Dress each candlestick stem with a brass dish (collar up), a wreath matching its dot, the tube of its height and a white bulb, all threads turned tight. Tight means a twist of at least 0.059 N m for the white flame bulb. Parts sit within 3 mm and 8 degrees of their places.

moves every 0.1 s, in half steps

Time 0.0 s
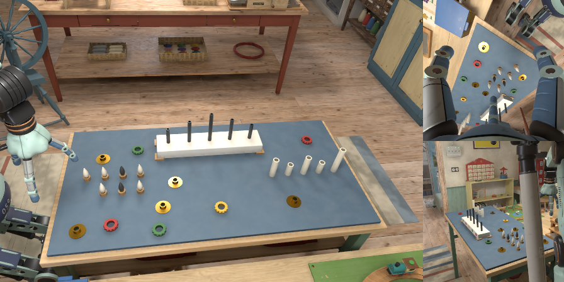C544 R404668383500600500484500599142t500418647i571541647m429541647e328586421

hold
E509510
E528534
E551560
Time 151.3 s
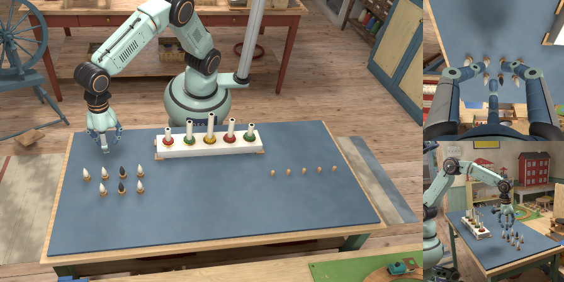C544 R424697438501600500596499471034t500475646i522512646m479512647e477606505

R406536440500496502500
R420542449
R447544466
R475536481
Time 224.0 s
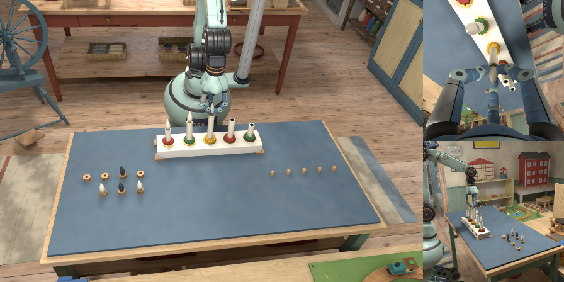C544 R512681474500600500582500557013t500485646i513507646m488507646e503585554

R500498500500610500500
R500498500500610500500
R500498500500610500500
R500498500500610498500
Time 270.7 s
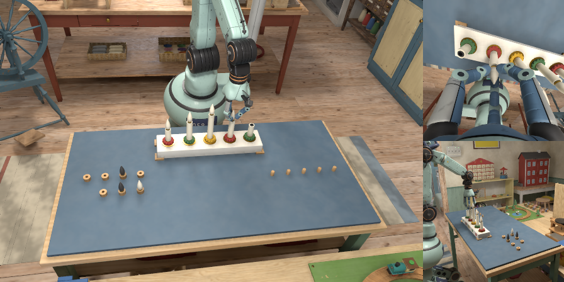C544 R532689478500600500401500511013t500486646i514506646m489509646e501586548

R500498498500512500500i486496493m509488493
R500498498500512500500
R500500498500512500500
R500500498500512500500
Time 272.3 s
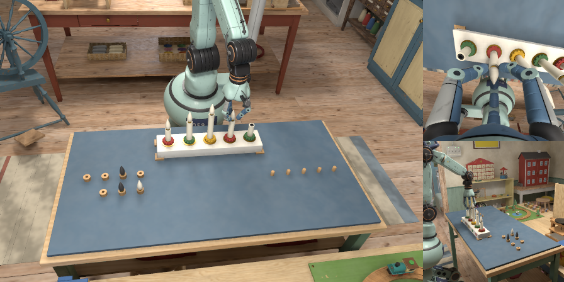C544 R532689478500600500402500520025t500479647i519510647m484511647e501586548

hold
R500498500
R500480500
R500456500t500497500i502502500m497501500
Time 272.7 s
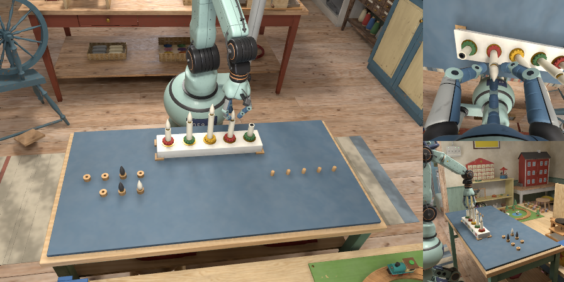C544 R532686477500600500402500520029t500478647i519511647m481512647e501586549

R496436496500488500500
R489430486500474500500i502501500
R470440457500452500500
R447460428500428500500
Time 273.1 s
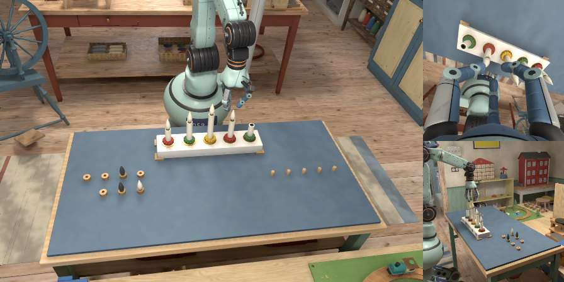C544 R527673471500600500400500491034t500475647i521512647m478513647e501585552

R433484415500418500500
R424500411500414502500
R418512411498412502500
R419520415498412502500
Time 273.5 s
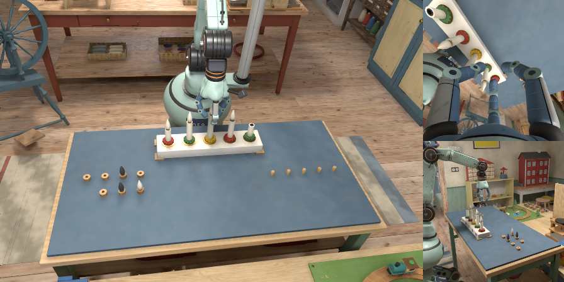C544 R512672454501600501421501439034t500475647i521512647m478513647e505588538

R417524419498412502500
R413528423498412502500
R411534427498414502500
R409538432498414502500
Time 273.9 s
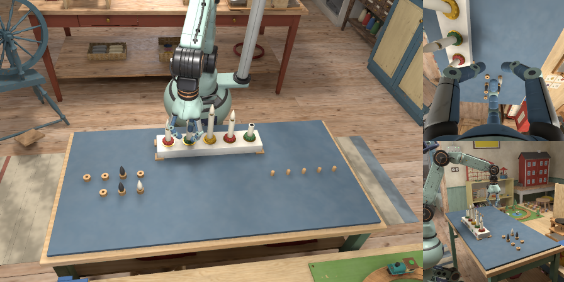C544 R491679435500600501483501401034t500475647i521512647m478513647e502593520

R407542436498410502500
R406546440498412502500
R406552446498412502500
R408560454498412502500
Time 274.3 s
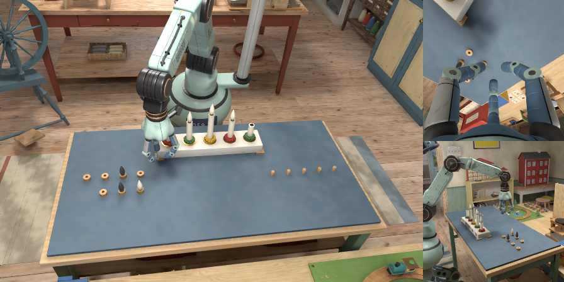C544 R472688424500600500541500409034t500475647i521512647m478513647e494602505

R414570463498414502500
R425576473498418502500
R449570484500434502500
R476554493500456502500
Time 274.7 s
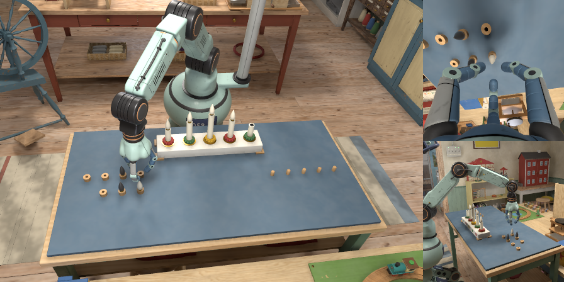C544 R456705418500600501587500450034t500475647i521512647m478513647e486612494

R492532496498476500500
R500510500
hold
R502500500500500502500
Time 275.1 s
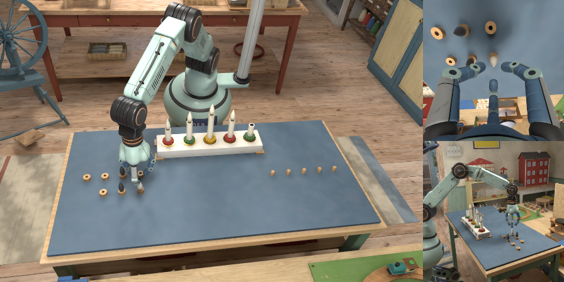C544 R455707417500600500590500456034t500475647i521512647m478513647e485613493

hold
hold
R500520500
R500542500
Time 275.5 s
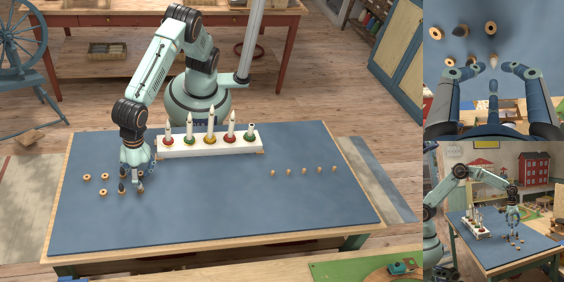C544 R455710418500600500590500456034t500475647i521512647m478513647e485614493

R502552500
R502548500t500506500i495497500m505497500
R500538500t500512500i490494500m511494500
R500524500t500512500i490494500m511494500
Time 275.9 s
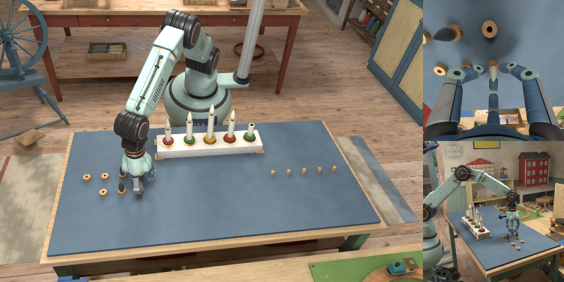C544 R455719417500600500590500456024t500480647i518510647m482510647e484617490

R500510500t500504499i495497498m505497498
Rt500501499i498499499m502499499
Rt500505498i494497497m506497497
Rt500509496i490494495m511494495
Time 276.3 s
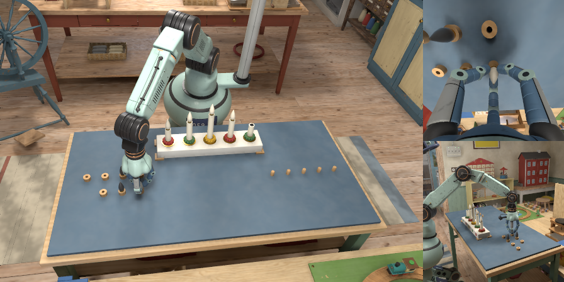C544 R455720417500600500590500456014t500486646i513508646m487508647e484617489

Rt500511495i487493493m513492493
hold
R500498500
R500484500t500509496
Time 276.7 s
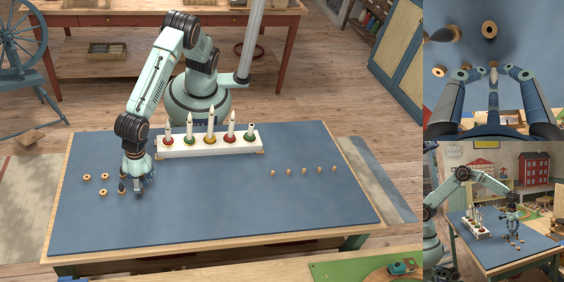C544 R455720418500600500590500456013t500486646i513507646m487507646e484617489

R504468502
R523452513
R545442526500498500500
R570438541
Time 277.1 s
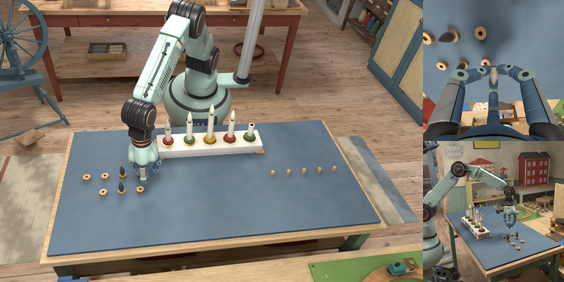C544 R462709421499600500590500457013t500486646i513507646m487507646e488611495

R584440553502498500500
R594444558
R596450558502498498500
R598452560502496498500
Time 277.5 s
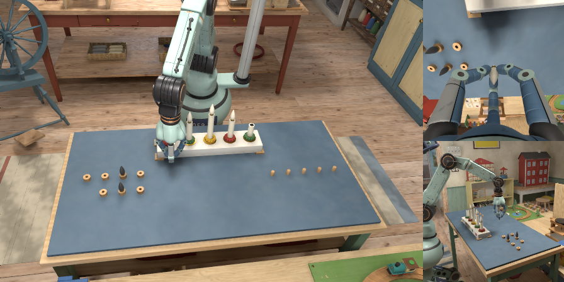C544 R483697434499600500591500459013t500486646i513507646m487507646e498599510

R596454560
R598458560
R600460560502498498500
R598462560502496498500
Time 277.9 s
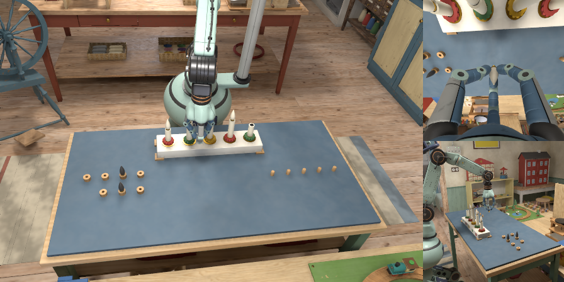C544 R505687447499600500592501460013t500486646i513507646m487507646e504591526

R601466562
R603470564502498498500
R603474564
R603480566500498498500
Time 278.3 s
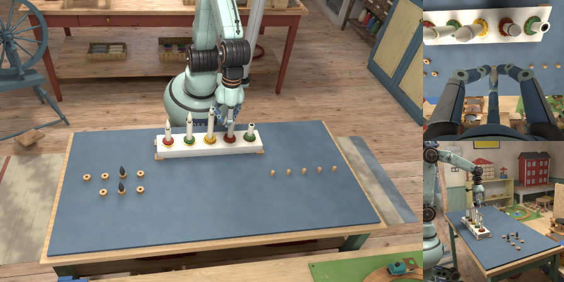C544 R524681459499600500592501462013t500486646i513507646m487507646e505587539

R601490568502496500500
R601506570
R593524566502498498500
R566542553
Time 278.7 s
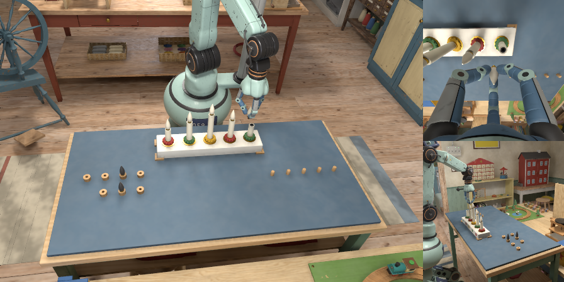C544 R547684476499600500593501464013t500486646i513507646m487507646e503586543

R539554536502498498500
R519544519
R506526508
hold
